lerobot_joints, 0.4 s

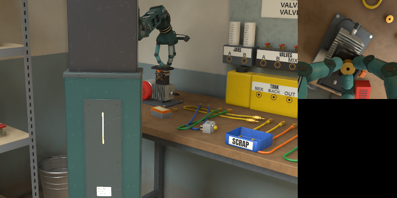R joints 22 24 84 -11 -69 -163, 535 -202 190, 0 0 -100, -78 62 0, 18, tips 0 -17 152, 16 9 152, -14 8 153. Torso joints 818. Base. Camera -1410 -169 505, 97 2 -24, 3 -100 1
{"j1.pos": 21.7, "j2.pos": 23.8, "j3.pos": 84.0, "j4.pos": -11.4, "j5.pos": -69.4, "j6.pos": -162.8, "grip.pos": 12, "thumb_x.pos": 0.0, "thumb_y.pos": -17.5, "thumb_z.pos": 151.7, "index_x.pos": 15.8, "index_y.pos": 9.1, "index_z.pos": 152.2, "middle_x.pos": -14.2, "middle_y.pos": 8.2, "middle_z.pos": 152.7, "t1.pos": 818.4, "forward.pos": 0.0, "left.pos": 0.0, "turn_left.pos": 0.0}

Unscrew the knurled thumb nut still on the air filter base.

{"j1.pos": 16.8, "j2.pos": 30.8, "j3.pos": 72.2, "j4.pos": -36.1, "j5.pos": -86.4, "j6.pos": -115.3, "grip.pos": 16, "thumb_x.pos": 0.0, "thumb_y.pos": -20.4, "thumb_z.pos": 151.3, "index_x.pos": 17.8, "index_y.pos": 10.1, "index_z.pos": 152.2, "middle_x.pos": -16.2, "middle_y.pos": 9.8, "middle_z.pos": 152.1, "t1.pos": 818.4, "forward.pos": -0.1, "left.pos": 0.0, "turn_left.pos": 0.0}
